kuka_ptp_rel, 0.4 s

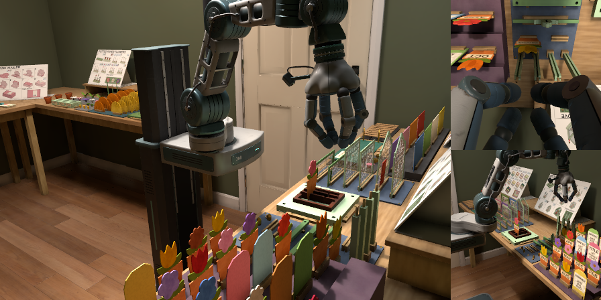R joints 58 -44 19 75 -3 75 -57, 594 -244 310, 18 -3 -98, 69 72 10, 23, tips 0 -21 158, 21 0 157, 0 21 157, -20 0 158. Torso joints 593. Base. Camera 868 -980 552, -58 75 -32, 80 60 -4

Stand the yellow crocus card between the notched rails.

PTP_REL {A1 2.66, A2 -3.36, A3 5.43, A4 10.53, A5 1.03, A6 -15.92, A7 -0.38}
